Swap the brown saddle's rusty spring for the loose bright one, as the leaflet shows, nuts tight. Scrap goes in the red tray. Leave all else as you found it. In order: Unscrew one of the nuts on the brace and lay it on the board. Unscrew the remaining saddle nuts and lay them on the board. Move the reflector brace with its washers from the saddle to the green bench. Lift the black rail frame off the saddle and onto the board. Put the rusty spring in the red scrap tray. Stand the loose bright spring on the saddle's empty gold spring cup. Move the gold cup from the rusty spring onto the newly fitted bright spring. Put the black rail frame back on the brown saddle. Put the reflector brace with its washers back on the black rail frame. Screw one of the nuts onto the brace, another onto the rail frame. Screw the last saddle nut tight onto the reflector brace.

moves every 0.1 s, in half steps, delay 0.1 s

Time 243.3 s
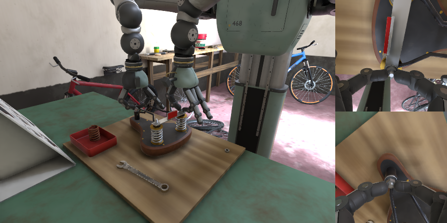C524 R471571418500600500594500534008t500486629i523593637m500512630r477595635e453469482 L511564395499600500427500568007t500513629i523414641m500489630r477409638e564452359

R502500499t500498500m500502500 L504500500500510500500t500489493i500503501m500517490r500501500
Rt500495500m500505500
Rt500494500i500504497m500506500r500503497 Lt500488492i500502501m500518489r500501501
Ri500507495m500506500r500505496 Lt500487492i500503501m500519488r500505503
Ri500507494r500506495 Lt500487491i500503502r500507504
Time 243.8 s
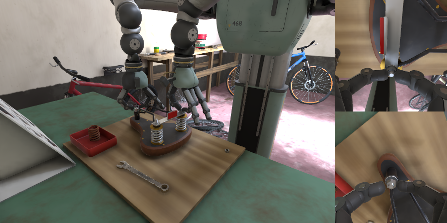C524 R471571418500600500594500534018t500481629i523595635m500517630r477597634e453470482 L511564395500600500432500573007t500513629i523417643m500489630r477409638e564452359

Ri500505495 Li500504502m500520487r500504503
R503498501500494500500i500503497r500502498 Lt500491494i500501501m500514492
R503498501500474500500 Lt500498499i500499499m500504499r500497498
R503498501501454502500t500504500i500502499m500498500 L504502500500498500500t500501500i500498499m500499500r500498498
R504498500501446502500t500501500m500499500e501490493 Lr500497498
